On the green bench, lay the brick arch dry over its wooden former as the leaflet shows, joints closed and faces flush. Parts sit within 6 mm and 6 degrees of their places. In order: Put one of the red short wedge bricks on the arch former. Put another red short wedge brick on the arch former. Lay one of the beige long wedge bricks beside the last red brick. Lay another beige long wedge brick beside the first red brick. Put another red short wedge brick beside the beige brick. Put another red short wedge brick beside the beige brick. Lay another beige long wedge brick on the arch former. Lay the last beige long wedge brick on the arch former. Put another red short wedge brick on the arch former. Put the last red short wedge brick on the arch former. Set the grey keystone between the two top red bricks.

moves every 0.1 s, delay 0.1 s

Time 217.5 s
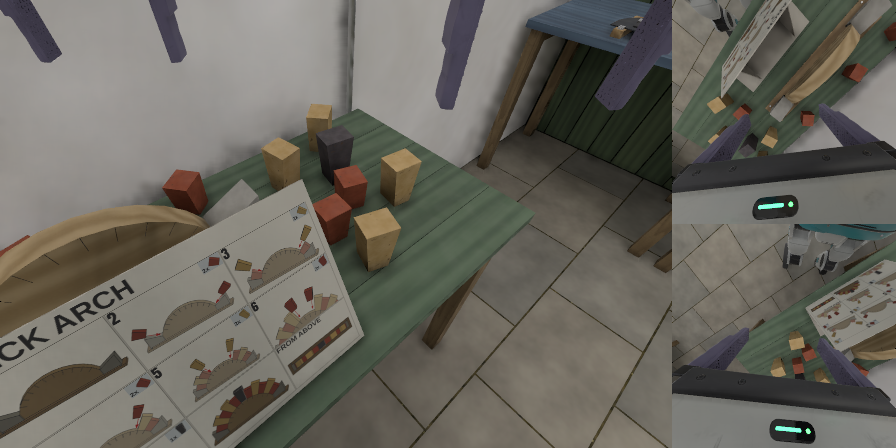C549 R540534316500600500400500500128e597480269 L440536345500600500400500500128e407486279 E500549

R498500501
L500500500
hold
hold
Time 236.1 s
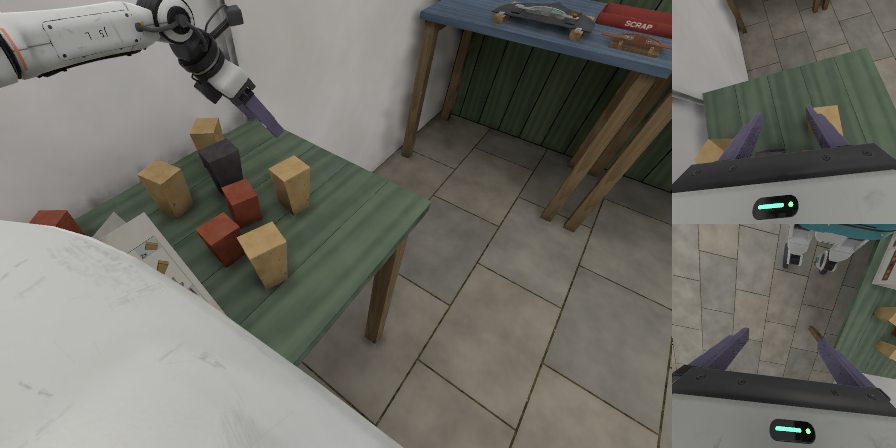C549 R582534278500600500418500558128e601479207 L463598410536587535569500428080e401531325 E535549

B520500486
R498499499 L497498499 B506500497
B500500508
L498499499 B499500519
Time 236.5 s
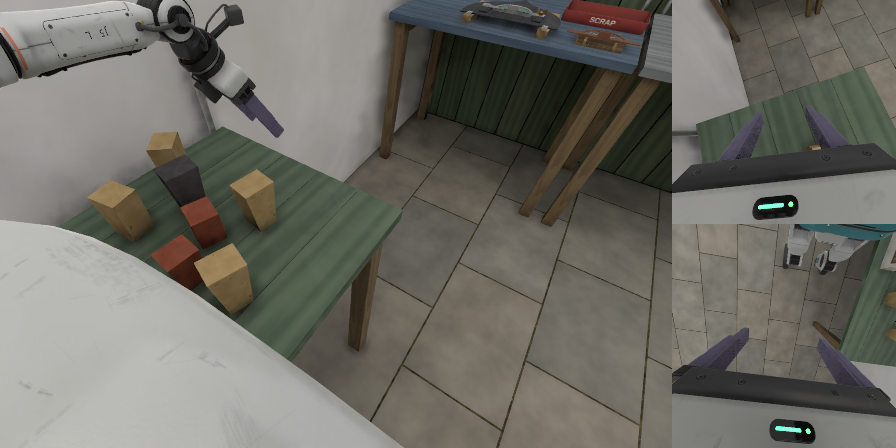C549 R582534278500600500418500558128e600480207 L462598410536587535569500428080e398531322 E535549

R500500500 B501500530
R500500501 L500501500 B502500539
B503500548
L498500500 B504500557
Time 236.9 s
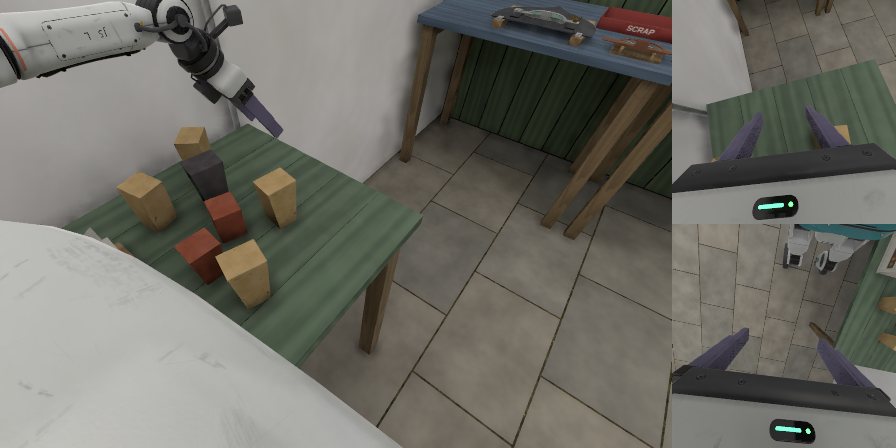C549 R581534278500600500418500557128e601479209 L462598410536586535569500428080e396531320 E535549

R499500501 B504500564
B504500569
L499500500 B504500574
L499500499500499500500 B504501577
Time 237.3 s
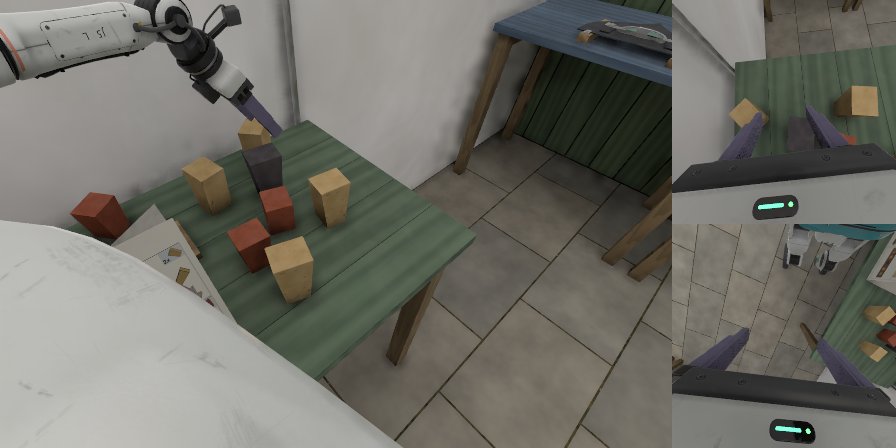C549 R581534278500600500418500557128e601479210 L462598410536586535569500428080e395532320 E535549

B504501579
L500500500 B504500578
B504500577
B504500574
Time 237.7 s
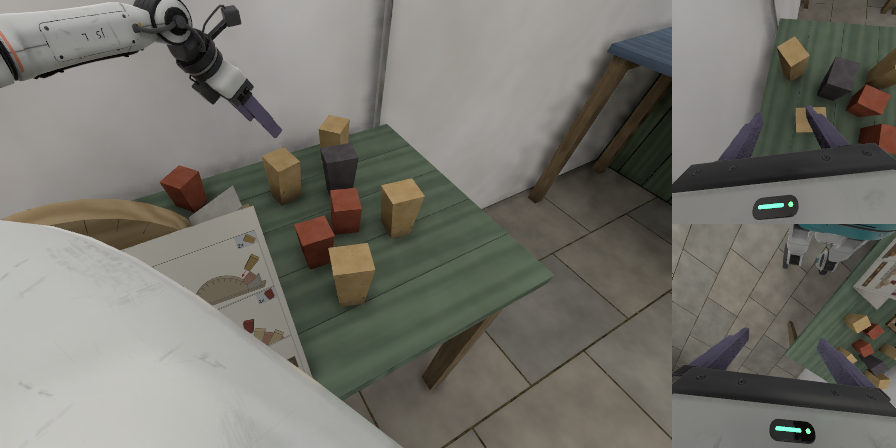C549 R581534278500600500418500557128e601479210 L462598410536586535570500429080e395532319 E535549

B503500570
B503500563
B503500556
L501500500 B503500548
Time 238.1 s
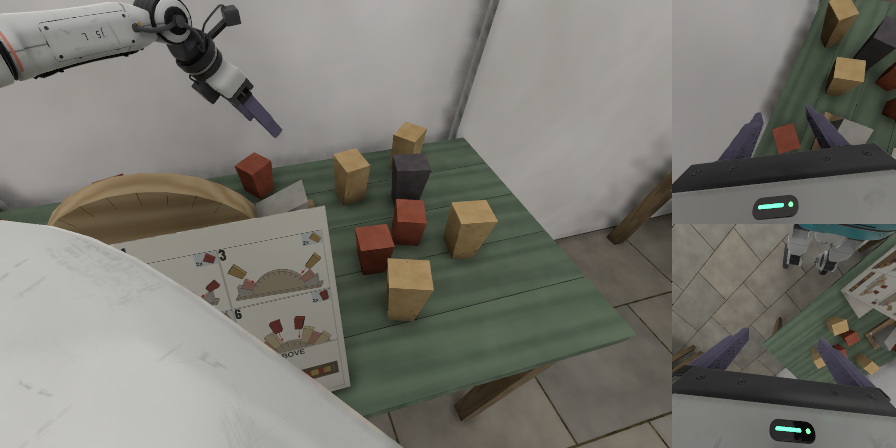C549 R581534278500600500418500557128e601479209 L462598410536586535570500429080e396532320 E535549

B502500539
L501500500 B501500529
R501500499 B501500518
L502500500 B501500508
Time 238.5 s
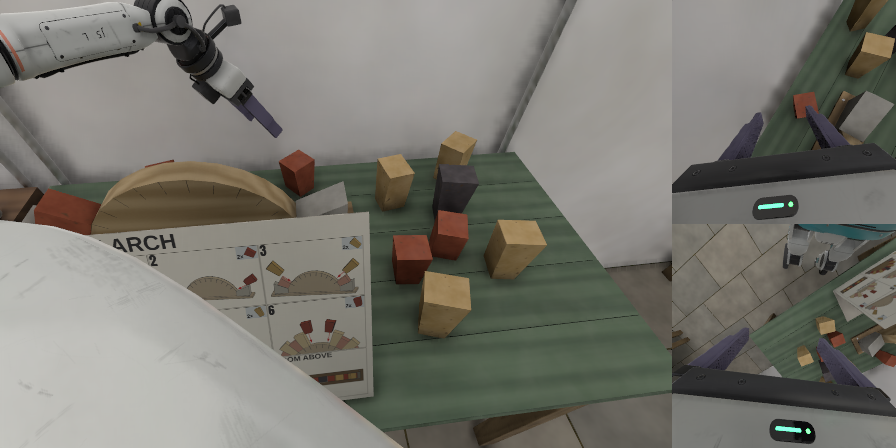C549 R581534278500600500418500557128e601479208 L462598410536586535570500429080e398532322 E535549

L502500500500501500500
L501500500
hold
hold
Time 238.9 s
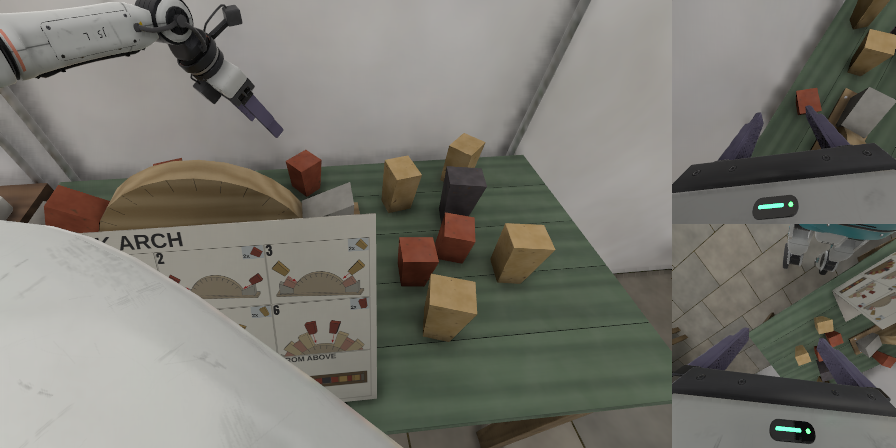C549 R581534278500600500418500557128e600480207 L462598410537586535569500428080e399532322 E535549

hold
L498488495
L497476489
L501468481501499501500
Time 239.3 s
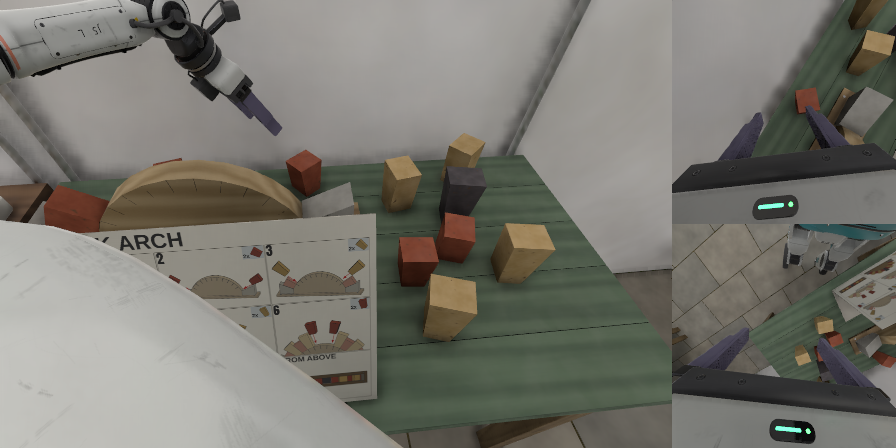C549 R581534278500600500418500557128e600480207 L462593407537586535570500428080e396531320 E535549

L508469474
L519484471500499501500
L527503472499500501500
L526524481
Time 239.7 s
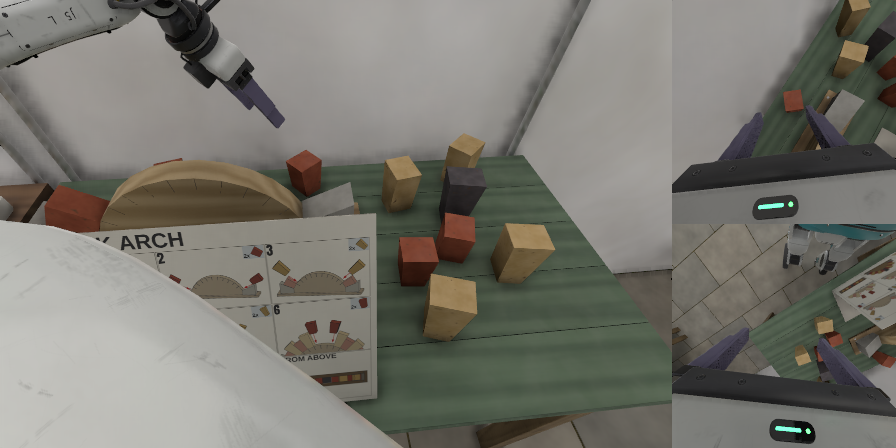C549 R581534278500600500418500558128e601480207 L469586396535587536570502429080e393531318 E535549

L520538493499500499500
L510545505
L502543512
L501536513
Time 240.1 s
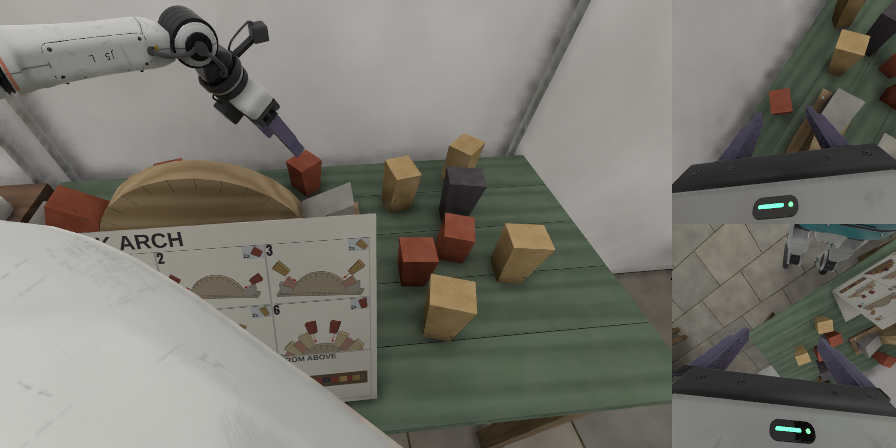C549 R581534278500600500418500557128e600479207 L474603396535587535570500429080e397533321 E535549

L502525511
L501513506
hold
Le500497501
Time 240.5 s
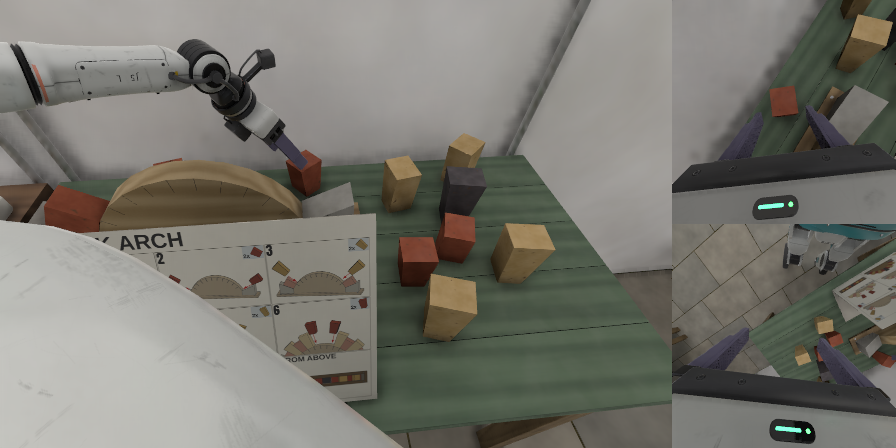C549 R581534278500600500418500557128e600479207 L475610399535587535570500429080e400534323 E535549

hold
hold
L503510504500501500500
L507519508
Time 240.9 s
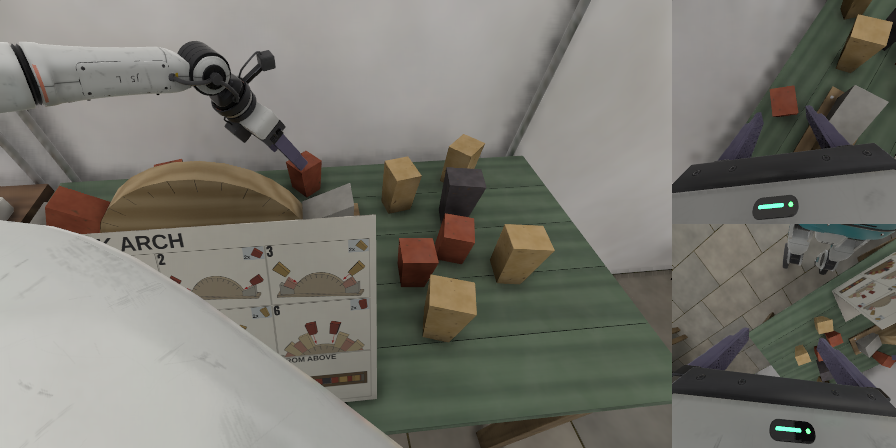C549 R581534278500600500418500557128e601480207 L475612400536587535570500429080e401534324 E535549

L510525510
L511528511
L512529511
L512527511
